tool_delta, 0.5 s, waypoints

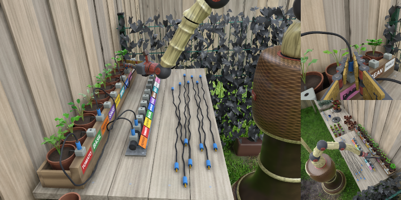R -164 432 1324, -71 6 70, 70 -2 71, 12. Base. Camera 579, -3 45 89, 100 7 0

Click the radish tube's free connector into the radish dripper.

R477502495500497500488 B500500500
